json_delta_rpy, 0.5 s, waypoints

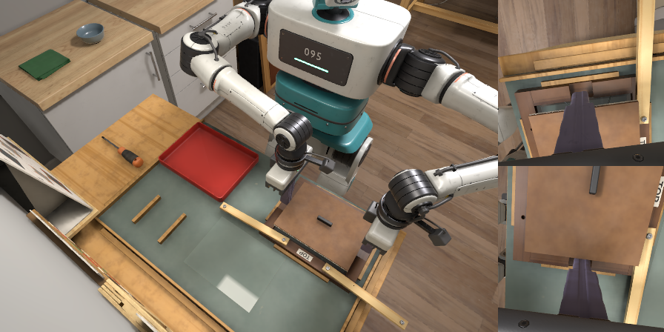R 407 105 62, 0 2 -100, 100 0 0, 0. L 404 336 62, 0 -2 -100, 100 1 0, 0. Base. Camera 800 295 798, -46 -37 -81, -59 80 -2

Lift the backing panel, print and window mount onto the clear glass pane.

{"right": {"position": {"x": 145.9, "y": -127.0, "z": 1.8}, "rotation": {"roll": 0.8, "pitch": 0.0, "yaw": 0.5}}, "left": {"position": {"x": 145.6, "y": -133.0, "z": 1.1}, "rotation": {"roll": -0.6, "pitch": -0.1, "yaw": -0.1}}}
